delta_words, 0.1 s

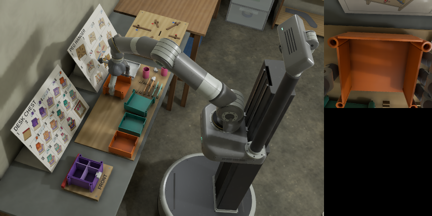R -99 1550 1429, -1 100 0, 30 0 95, 123, tips 0 -74 176, 30 72 178, 0 72 178, -30 72 178. Base. Camera 1608, 7 77 63, 100 -9 0

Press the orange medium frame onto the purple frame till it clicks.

R right 0 close 8t500506500i500495500m500496500r500496500 B500500500
